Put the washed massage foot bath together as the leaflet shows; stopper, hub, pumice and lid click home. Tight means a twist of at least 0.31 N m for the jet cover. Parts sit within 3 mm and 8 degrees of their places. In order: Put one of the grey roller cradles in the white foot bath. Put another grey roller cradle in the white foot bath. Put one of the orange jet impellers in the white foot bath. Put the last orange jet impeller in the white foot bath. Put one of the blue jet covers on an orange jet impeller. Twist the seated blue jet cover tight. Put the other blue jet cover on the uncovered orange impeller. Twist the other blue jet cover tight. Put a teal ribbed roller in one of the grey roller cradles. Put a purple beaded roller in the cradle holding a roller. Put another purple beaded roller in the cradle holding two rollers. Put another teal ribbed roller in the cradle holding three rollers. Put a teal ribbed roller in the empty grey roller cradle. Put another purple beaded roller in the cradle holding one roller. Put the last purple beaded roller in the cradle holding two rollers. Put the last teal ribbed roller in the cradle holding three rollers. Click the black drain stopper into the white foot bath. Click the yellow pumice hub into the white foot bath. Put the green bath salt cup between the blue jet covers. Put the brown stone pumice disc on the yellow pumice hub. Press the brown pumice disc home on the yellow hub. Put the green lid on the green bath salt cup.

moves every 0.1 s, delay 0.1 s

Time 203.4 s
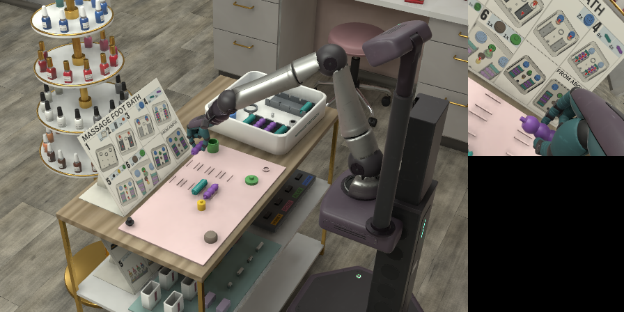C537 R474846721499600500414500551010t515528624i516564625m507544564r490541557l479540552e578754703

R553490553
R553492554500501500500r500502499
R553493553
R553494553e537497508
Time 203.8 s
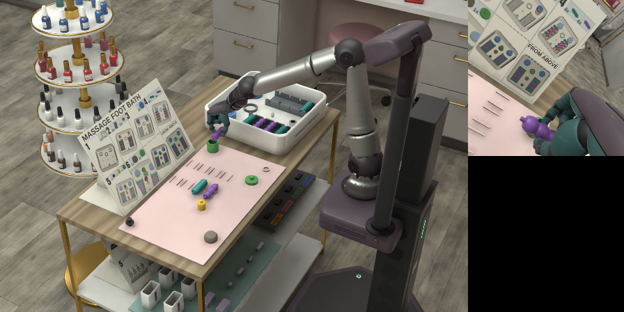C537 R491842737500600500415500552011t515528624i516564625m507545563r490542556l478541551e592750704

R553495553e536499510
R553496554500501500500e535501512
R553496554e534503513
R553497554e534505515
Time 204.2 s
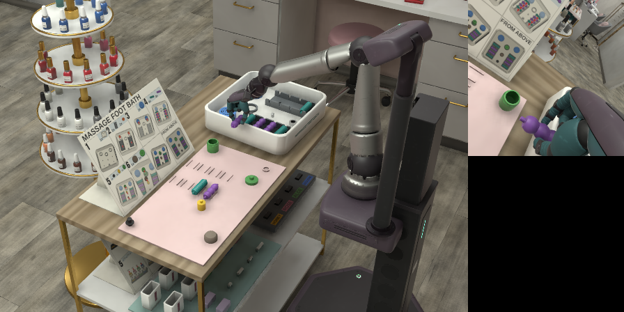C537 R508841754500600500415500553011t515528624i516564625m507545563r490543556l478541551e604749706

R553497553e534507516
R553498553500501500500e534509518
R553499553
R553499553
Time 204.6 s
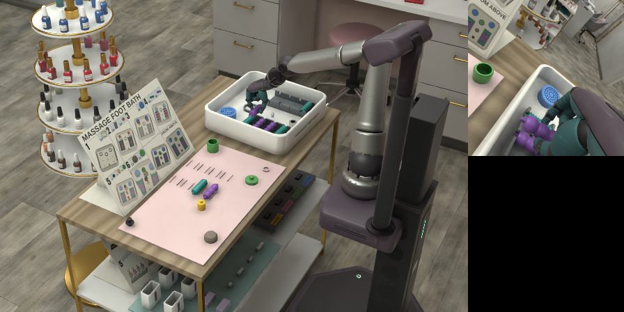C537 R525840770500600500415500553011t515528624i516564625m507545563r490543556l478541551e615751711

R553500553
R553502553500501500500
R553505553
R552511551
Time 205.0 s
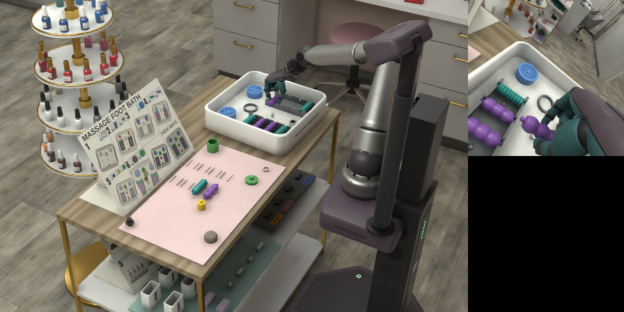C537 R542840787500600500416500554011t515528624i516564625m507545563r490543556l478541551e625756717

R550518549
R541525541501501499500
R529530528
R516526515
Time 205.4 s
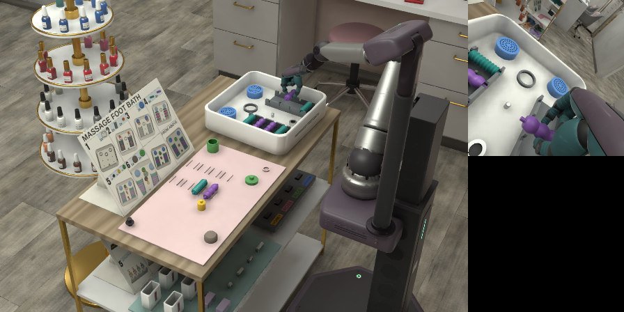C537 R558845803500600499416500555011t515528624i516564625m507545563r490543556l478541551e634763725

R507517506
hold
hold
hold
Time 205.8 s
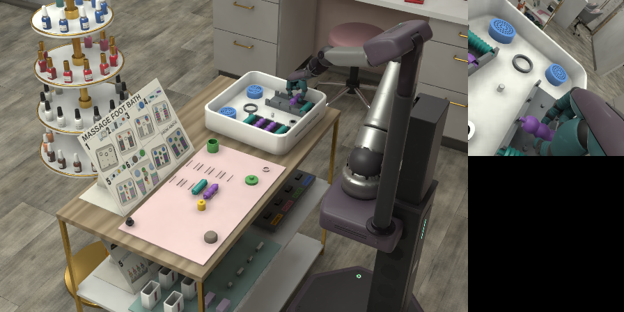C537 R562852807501600500416500555011t515528624i516564625m507545563r490543556l478541551e636767729

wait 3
R500499498
R499499497500500501500
hold
hold
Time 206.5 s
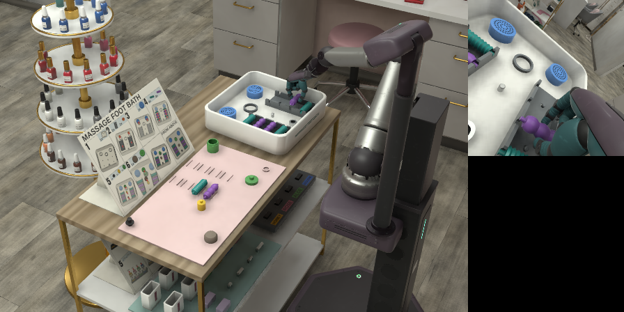C537 R562852806500600500417500555011t515528624i516564625m507545563r490543556l478541551e636767729

R500499499
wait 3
R500501500
R500502500
R500504500
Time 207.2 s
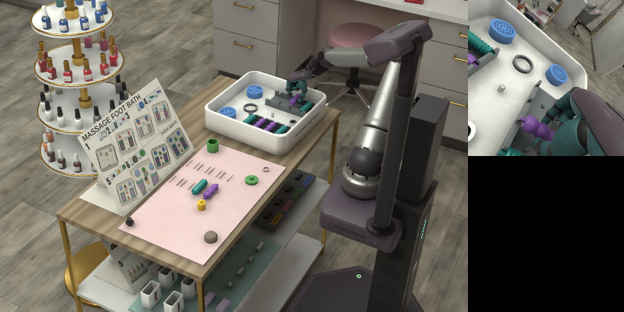C537 R562853806500600500417500555011t515528624i516564625m507545563r490543556l478541551e636767729

R500505500e502505504
R500506500
R500507499
R501507499
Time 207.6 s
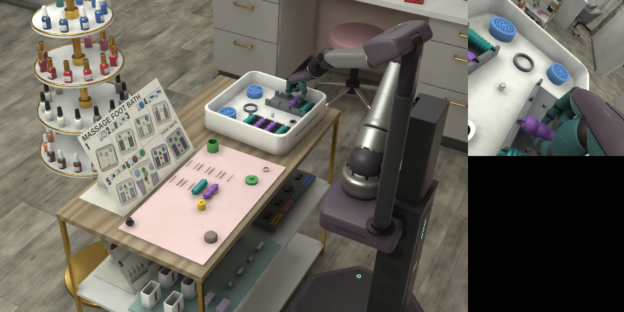C537 R562854807500600500417500555011t515528624i516564625m507545563r490543556l478541551e637768730

R501507499
R501506499
R500506499
R500506499
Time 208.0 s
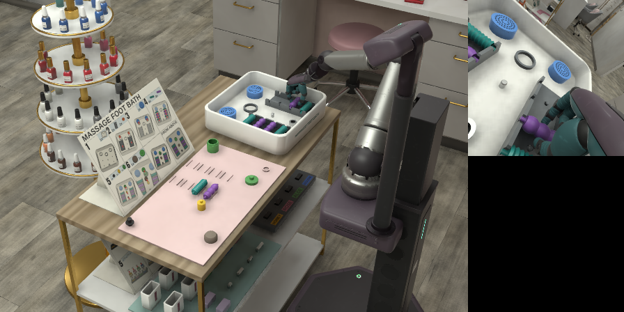C537 R562857807500600500417500555011t515528624i516564625m507545563r490543556l478541551e637769731

R500506499
hold
hold
hold
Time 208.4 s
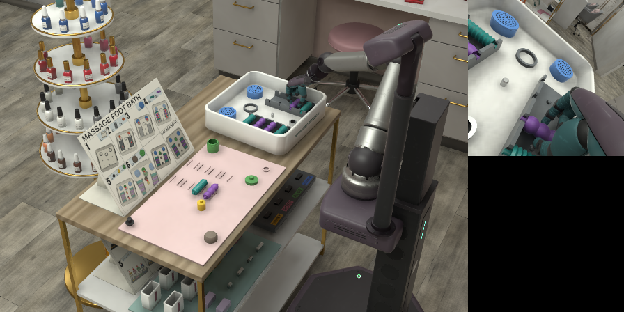C537 R562859807500600500417500555011t515528624i516564625m507545563r490543556l478541551e637770732

Rt500507499i501493499
R500499499t500501500i500499500
R500498499t500498500i500502500
R500496499t500496500i500504500
R500485498t500494500i500506500m500500502r500499502l500499501
